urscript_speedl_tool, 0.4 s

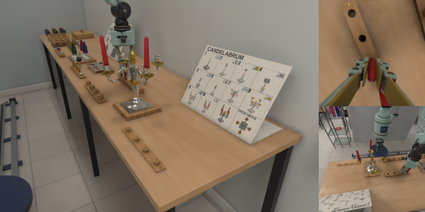R -203 434 1307, 0 100 0, -100 0 0, 18. Base. Camera 507, -1 45 89, 100 2 0

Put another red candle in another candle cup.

speedl(in_tool([0.000, 0.000, -0.065, 0.00, 0.00, 0.00]), a=5)
rq_move(255)
set_base([0.000, 0.000, 0.000])
